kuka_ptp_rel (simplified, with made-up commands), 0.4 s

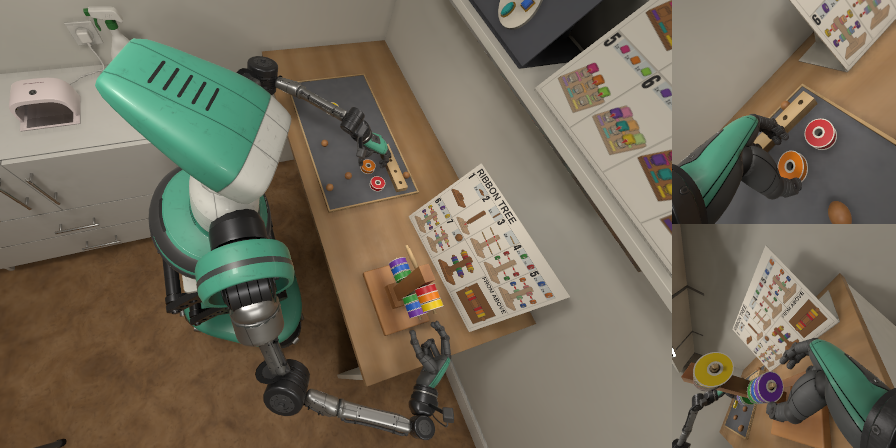R joints 10 44 26 74 124 -85 17, 466 -416 928, -2 100 4, 98 3 -20, 61, tips 15 9 124, 23 85 125, 6 85 125, -10 40 66, -22 39 59. L joints 71 57 -67 113 50 -66 46, 545 170 857, 0 -1 -100, -98 20 0, 61, tips 15 -9 125, 24 -84 126, 6 -85 126, -9 -39 62, -21 -38 56. Torso joints 202. Base. Camera 100 -411 1783, 24 37 -90, 95 -30 13

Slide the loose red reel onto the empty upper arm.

R: PTP_REL {A1 -0.30, A2 -0.05, A3 0.21, A4 0.48, A5 0.00, A6 0.14, A7 0.15}
R: GRIP(61.3)
L: PTP_REL {A1 2.07, A2 -9.48, A3 -0.39, A4 -2.36, A5 -3.16, A6 -6.07, A7 4.02}
L: GRIP(61.3)
L: SET_ring({ring_x 0.1, ring_y -0.4, ring_z 2.2})
L: SET_little({little_x -0.4, little_y 0.2, little_z 2.2})
